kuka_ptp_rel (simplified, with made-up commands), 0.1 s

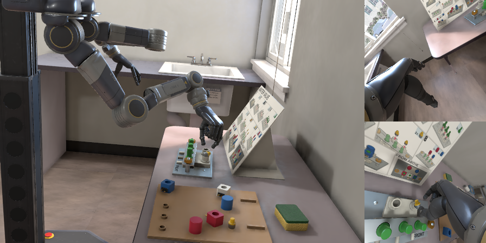R joints 0 45 -44 66 -6 -97 65, 573 -100 97, -14 -12 -98, 83 -56 -5, 13, tips 15 27 123, 16 66 125, 6 43 73, -10 40 65, -22 39 59. L joints 17 83 99 123 -54 -114 -136, 244 438 205, 0 0 -100, -100 0 0, 96, tips 15 12 123, 21 -106 124, 4 -106 125, -13 -107 122, -28 -104 102. Torso joints 577. Base. Camera 305 -1387 556, 12 95 -28, 99 -10 8

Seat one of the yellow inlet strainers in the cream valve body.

R: PTP_REL {A1 -1.84, A2 1.85, A3 0.44, A4 -4.00, A5 0.50, A6 -1.41, A7 3.49}
R: GRIP(11.5)
R: SET_thumb({thumb_x -0.3, thumb_y -1.8, thumb_z 0.5})
R: SET_index({index_x -0.5, index_y 0.8, index_z 1.0})
R: SET_middle({middle_x 0.1, middle_y 0.0, middle_z 1.2})
R: SET_ring({ring_x -0.2, ring_y -0.1, ring_z 1.0})
R: SET_little({little_x -0.5, little_y 0.0, little_z 0.9})
L: PTP_REL {A1 -0.01, A2 -0.05, A3 0.11, A4 -0.01, A5 0.09, A6 0.06, A7 -0.03}
